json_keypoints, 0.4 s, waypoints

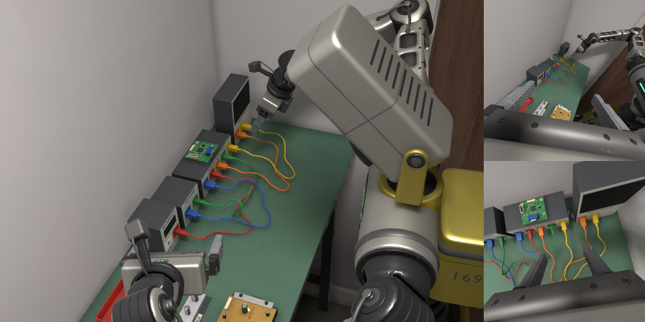R 413 -452 164, 44 -6 -90, -12 -99 1, 68. L 379 185 400, 15 -89 -43, -98 -20 8, 110. Base. Camera 102 704 1071, 23 -72 -66, -97 -26 -6
{"right": {"points": [360.1, -445.4, 272.2, 417.8, -409.0, 164.2, 407.3, -496.0, 164.8]}, "left": {"points": [361.9, 292.1, 450.9, 315.8, 172.2, 404.8, 442.9, 197.7, 394.7]}, "base": [0.0, 0.0, 0.000]}

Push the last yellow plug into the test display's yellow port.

{"right": {"points": [338.5, -393.7, 310.1, 398.7, -357.2, 203.4, 388.2, -444.1, 203.7]}, "left": {"points": [361.7, 292.8, 450.3, 315.7, 172.9, 404.2, 442.7, 198.5, 394.1]}, "base": [0.3, -0.2, 0.001]}
